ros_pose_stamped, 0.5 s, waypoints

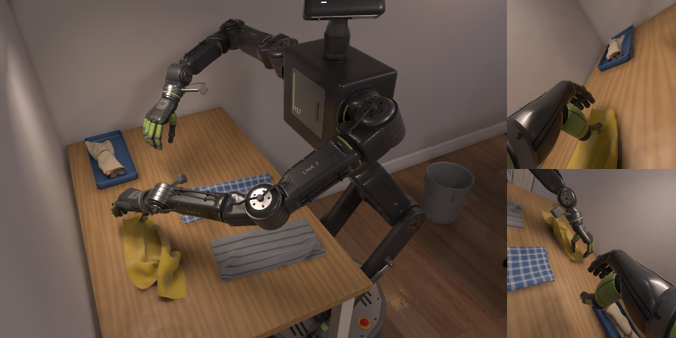R 443 -295 946, 17 12 -98, 77 60 21, 44, tips 15 18 124, 21 77 126, 4 77 126, -12 76 122, -28 78 109. L 596 -151 820, 17 -29 -94, -51 79 -34, 42, tips 15 -18 124, 21 -76 125, 4 -74 125, -13 -76 122, -28 -76 110. Base. Camera 633 844 1672, -32 -73 -60, -91 42 -4
right_pose: {position: {x: 0.4426, y: -0.2946, z: 0.9457}, orientation: {x: 0.439, y: 0.892, z: 0.092, w: 0.050}}
right_gripper: {position: 0.0441}
right_thumb: {thumb_x: 0.0148, thumb_y: 0.0176, thumb_z: 0.1244}
right_index: {index_x: 0.0211, index_y: 0.0766, index_z: 0.1256}
right_middle: {middle_x: 0.0039, middle_y: 0.0768, middle_z: 0.1257}
right_ring: {ring_x: -0.0120, ring_y: 0.0764, ring_z: 0.1221}
right_little: {little_x: -0.0277, little_y: 0.0785, little_z: 0.1094}
left_pose: {position: {x: 0.5964, y: -0.1515, z: 0.8203}, orientation: {x: -0.275, y: 0.946, z: -0.166, w: 0.039}}
left_gripper: {position: 0.0424}
left_thumb: {thumb_x: 0.0153, thumb_y: -0.0176, thumb_z: 0.1242}
left_index: {index_x: 0.0207, index_y: -0.0762, index_z: 0.1249}
left_middle: {middle_x: 0.0042, middle_y: -0.0738, middle_z: 0.1250}
left_ring: {ring_x: -0.0129, ring_y: -0.0759, ring_z: 0.1219}
left_little: {little_x: -0.0281, little_y: -0.0765, little_z: 0.1097}
base: {forward: 0.0000, left: 0.0000, turn_left: 0.000}

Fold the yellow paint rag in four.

right_pose: {position: {x: 0.4428, y: -0.2948, z: 0.9457}, orientation: {x: 0.439, y: 0.892, z: 0.097, w: 0.053}}
right_gripper: {position: 0.0439}
right_thumb: {thumb_x: 0.0149, thumb_y: 0.0178, thumb_z: 0.1243}
right_middle: {middle_x: 0.0039, middle_y: 0.0769, middle_z: 0.1256}
right_little: {little_x: -0.0277, little_y: 0.0787, little_z: 0.1094}
left_pose: {position: {x: 0.5955, y: -0.1533, z: 0.8263}, orientation: {x: -0.275, y: 0.947, z: -0.159, w: 0.038}}
left_gripper: {position: 0.0441}
left_thumb: {thumb_x: 0.0155, thumb_y: -0.0172, thumb_z: 0.1246}
left_index: {index_x: 0.0205, index_y: -0.0765, index_z: 0.1251}
left_middle: {middle_x: 0.0044, middle_y: -0.0762, middle_z: 0.1249}
left_ring: {ring_x: -0.0126, ring_y: -0.0770, ring_z: 0.1216}
left_little: {little_x: -0.0276, little_y: -0.0787, little_z: 0.1092}
base: {forward: 0.0000, left: -0.0001, turn_left: 0.000}
